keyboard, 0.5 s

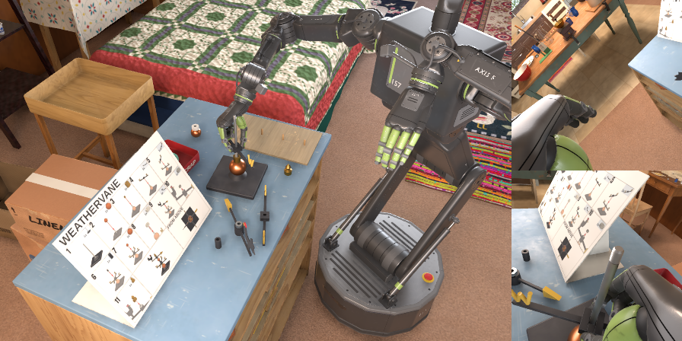R -71 923 1076, 17 90 -40, -92 -1 -40, 12, tips 14 26 124, 18 63 126, 7 44 67, -10 40 59, -21 40 54. L 298 669 778, 0 100 0, 59 0 81, 96, tips 15 12 123, 21 -106 124, 4 -106 125, -13 -107 122, -28 -104 102. Base. Camera 1059, -1 69 72, 100 1 0

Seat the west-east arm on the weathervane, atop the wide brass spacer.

R> r2 q10 x12 thumb 1 1 0 middle 0 1 -3 ring 0 1 -1 little 0 1 -1
